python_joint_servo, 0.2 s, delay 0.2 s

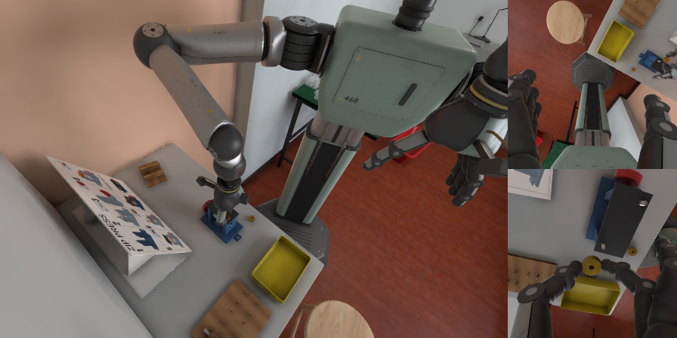R joints 89 63 -108 124 -73 -11 -27, 394 -297 910, 0 1 -100, -100 7 0, 21, tips 0 -21 145, 23 80 144, 0 17 146, -23 89 140. L joints 137 19 -97 108 -84 45 -91, 409 39 1276, 0 0 -100, 0 -100 0, 126, tips 0 76 145, 23 -74 147, 0 -74 147, -23 -74 147. Torso joints 801. Base. Camera 746 -194 1560, -65 -9 -75, -28 95 13
right.servo_j([1.549, 1.102, -1.889, 2.170, -1.280, -0.193, -0.466])
right.gripper.move(0.021)
right.move_thumb(0.000, -0.021, 0.145)
right.move_index(0.023, 0.080, 0.144)
right.move_middle(0.000, 0.017, 0.146)
right.move_ring(-0.023, 0.089, 0.140)
left.servo_j([2.399, 0.326, -1.694, 1.890, -1.464, 0.790, -1.585])
left.gripper.move(0.126)
left.move_thumb(0.000, 0.076, 0.145)
left.move_index(0.023, -0.074, 0.147)
left.move_middle(0.000, -0.074, 0.147)
left.move_ring(-0.023, -0.074, 0.147)
torso.move(0.801)
base.move(0.000, 0.000, 0.000)

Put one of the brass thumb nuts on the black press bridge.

right.servo_j([1.512, 1.109, -1.909, 2.211, -1.254, -0.244, -0.733])
right.gripper.move(0.006)
right.move_thumb(0.000, -0.015, 0.143)
right.move_index(0.023, 0.080, 0.145)
right.move_middle(0.000, 0.008, 0.143)
